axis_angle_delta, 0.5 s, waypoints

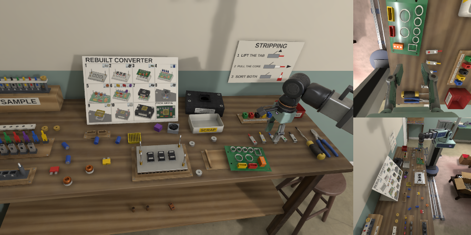R 403 -445 134, 0 -1 -100, 8 -100 1, 45. Base. Camera 945 155 753, -18 -74 -64, -98 16 9

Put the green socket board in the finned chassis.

position: 1.5 2.4 -3.1; rotation: -0.08 -0.02 1.00 40.6; gripper: 3.6
base: 0.0 0.0 0.0
